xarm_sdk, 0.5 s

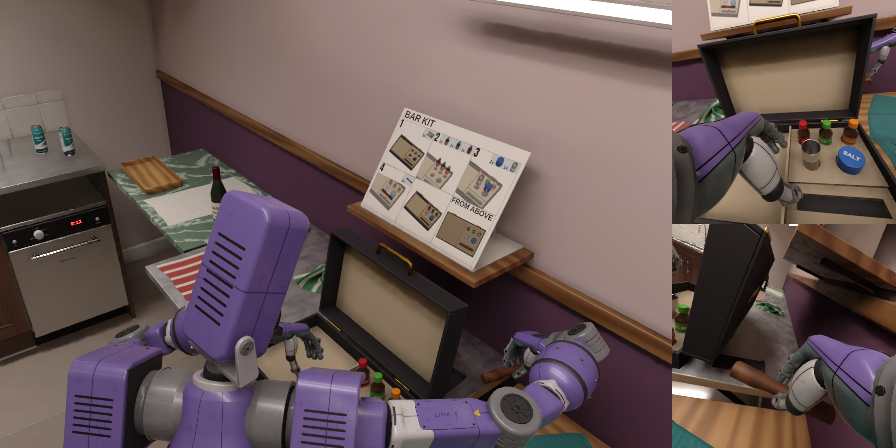R 471 -561 125, 4 26 -96, 87 47 17, 13, tips 15 30 125, 22 58 126, 4 58 125, -12 59 121. L 394 -83 144, -16 -38 -91, -92 39 -1, 60, tips 15 -9 125, 22 -84 126, 3 -84 125, -13 -85 122. Base. Camera -597 -295 1077, 87 13 -48, 15 -99 0
right.set_servo_cartesian([471.1, -560.7, 125.3, 170.2, -12.1, 120.3])
right.set_gripper_position(117)
right.move_thumb(15.3, 30.2, 124.7)
right.move_index(22.2, 58.5, 126.1)
right.move_middle(4.1, 58.4, 125.3)
right.move_ring(-12.2, 59.2, 121.3)
left.set_servo_cartesian([394.1, -82.5, 144.4, -179.5, -24.4, -113.3])
left.set_gripper_position(530)
left.move_thumb(15.1, -9.1, 124.7)
left.move_index(21.5, -84.3, 125.9)
left.move_middle(3.4, -83.5, 125.0)
left.move_ring(-12.6, -84.7, 121.8)
base.move(0.0, 0.0, 0.0)

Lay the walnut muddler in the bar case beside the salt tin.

right.set_servo_cartesian([471.2, -560.5, 125.6, 170.3, -12.1, 120.3])
right.set_gripper_position(3)
right.move_thumb(15.7, 53.0, 117.3)
right.move_index(20.5, 43.5, 120.3)
right.move_middle(4.1, 52.9, 122.6)
right.move_ring(-12.3, 56.5, 120.4)
left.set_servo_cartesian([394.2, -82.4, 144.3, -179.5, -24.4, -113.3])
left.set_gripper_position(531)
left.move_thumb(15.0, -8.3, 124.7)
left.move_index(21.5, -84.2, 125.9)
left.move_middle(3.4, -83.7, 125.1)
left.move_ring(-12.9, -85.0, 121.9)
base.move(8.8, 35.8, -3.1)
